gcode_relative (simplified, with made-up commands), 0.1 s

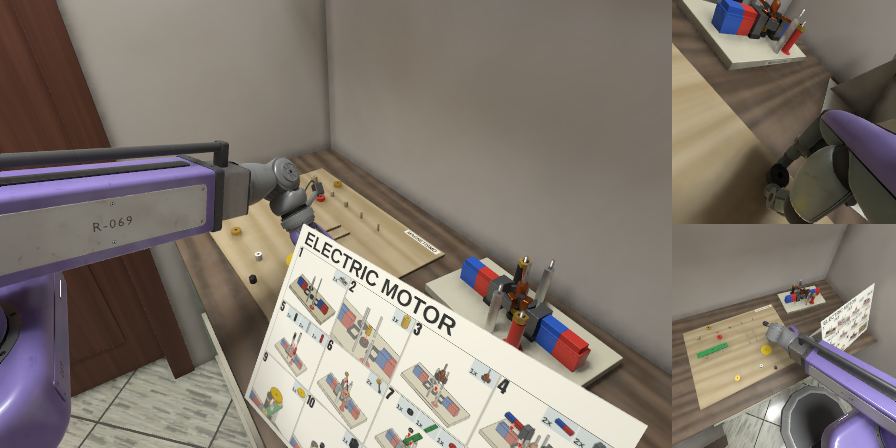R 555 90 43, 1 0 -100, 27 -96 0, 3, tips 16 30 121, 16 65 123, 7 32 70, -8 28 64, -17 31 56. Base. Camera 282 -422 584, 41 72 -57, 86 -51 -3

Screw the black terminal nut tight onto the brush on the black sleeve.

G91 G1 X6.4 Y-4.0 Z15.5 A0.0 B0.0 C0.3 S0.0
